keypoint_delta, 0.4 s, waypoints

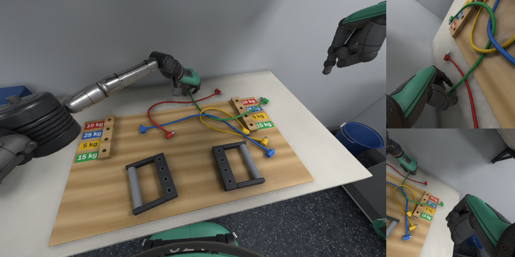R 296 170 297, 0 100 -1, -7 1 100, 0, tips 21 44 80, 18 48 125, 6 43 74, -10 40 66, -22 38 60. L -13 421 530, -11 94 32, -94 1 -34, 14, tips 14 -26 124, 15 -68 125, 6 -43 74, -10 -40 66, -22 -39 59. Base. Camera 436, 1 79 62, 100 -1 0

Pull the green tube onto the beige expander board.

R500501501500499501500499501t500500500i499500500m500500500r500500500l500500500 L499503502506500500494501496t501495500i500504500m500500500r500500500l500500500
